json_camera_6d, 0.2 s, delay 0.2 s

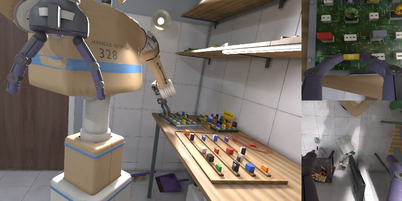R -166 -20 339, -11 98 19, 98 7 20, 126, tips 0 -74 146, 0 74 147. L 126 95 1418, 37 85 38, 40 23 -89, 28, tips 0 23 145, 0 -22 146. Base. Camera 1204, 11 -97 -19
{"right": {"position": [-0.166, -0.020, 0.339], "rotation": [-0.178, -0.209, 0.961, 0.978, 0.072, 0.197], "gripper": 0.126, "thumb": [0.000, -0.074, 0.146], "index": [0.000, 0.074, 0.147]}, "left": {"position": [0.126, 0.095, 1.418], "rotation": [0.840, -0.481, 0.250, 0.396, 0.229, -0.889], "gripper": 0.028, "thumb": [0.000, 0.023, 0.145], "index": [0.000, -0.022, 0.146]}, "base": [0.000, 0.000, 0.000]}

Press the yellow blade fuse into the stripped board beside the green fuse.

{"right": {"position": [-0.166, -0.020, 0.339], "rotation": [-0.178, -0.210, 0.961, 0.978, 0.072, 0.197], "gripper": 0.126, "thumb": [0.000, -0.074, 0.146], "index": [0.000, 0.074, 0.147]}, "left": {"position": [0.127, 0.087, 1.416], "rotation": [0.841, -0.479, 0.251, 0.395, 0.227, -0.890], "gripper": 0.034, "thumb": [0.000, 0.023, 0.145], "index": [0.000, -0.026, 0.147]}, "base": [0.000, 0.000, 0.000]}
